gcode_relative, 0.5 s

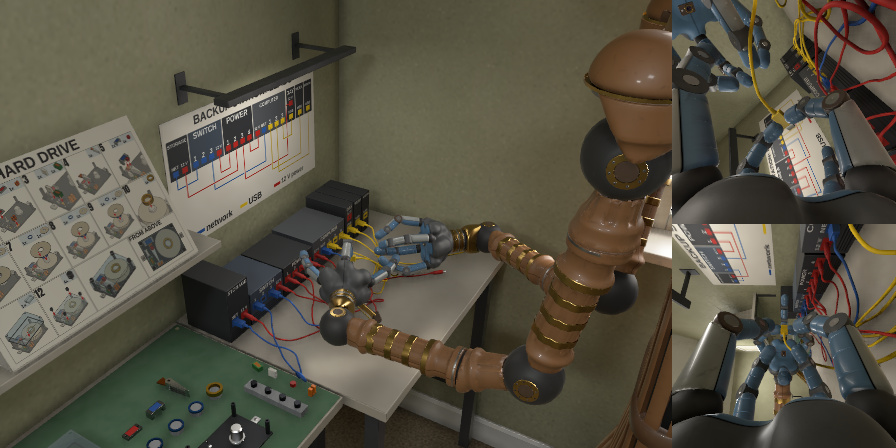R 634 -81 136, 75 66 -1, -46 52 -72, 43, tips 0 -32 179, 31 0 179, 0 31 179, -32 0 178. L 687 0 134, 43 -90 -1, -1 0 -100, 10, tips 0 14 161, 115 0 177, 0 -15 161, -115 0 177. Base. Camera -12 1209 1011, 45 -74 -49, -85 -52 0

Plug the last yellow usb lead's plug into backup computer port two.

T1 G91 G1 X-0.8 Y0.9 Z-0.9 A0.6 B0.0 C0.1 S42.8
T2 G91 G1 X0.7 Y0.7 Z0.1 A-0.2 B-0.3 C0.4 S0.0
